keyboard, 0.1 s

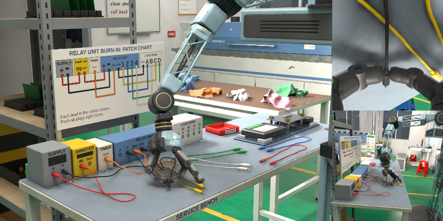R 4 552 1412, 10 94 -32, 98 -15 -13, 4, tips 0 -16 158, 30 105 172, 0 12 160, -30 105 171. Base. Camera 571, 0 21 98, 100 1 0

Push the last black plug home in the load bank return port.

> r7 l1 x4 thumb 0 -4 2 middle 0 5 3 ring 0 -2 1
